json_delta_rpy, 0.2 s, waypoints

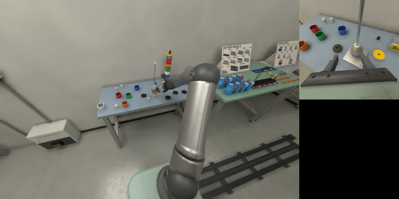R 687 -124 840, 65 40 -64, 52 -85 0, 69. Base. Camera 12 127 1395, 70 -20 -69, -27 -96 0

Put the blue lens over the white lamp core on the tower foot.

{"arm": {"position": {"x": -1.9, "y": 38.9, "z": -3.3}, "rotation": {"roll": 0.0, "pitch": 0.2, "yaw": -3.3}, "grip": 0.66}, "base": {"forward": -0.1, "left": 0.0, "turn_left": 0.0}}
